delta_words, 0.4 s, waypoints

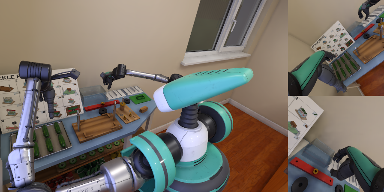R -168 541 962, -12 97 19, -57 -22 79, 29, tips 15 25 124, 24 68 125, 6 69 125, -10 40 66, -22 39 59. L -305 412 510, 0 100 0, 50 0 -87, 96, tips 15 12 123, 21 -106 124, 4 -106 125, -13 -107 122, -28 -104 102. Base. Camera 718, 8 52 85, 99 -15 0

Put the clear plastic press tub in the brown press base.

R left 86 down 72 away 17 tipaway 4 cw 1 tipleft 3 open 1t500500500i500501500m500501500r499500500l500500500 L tipaway 0
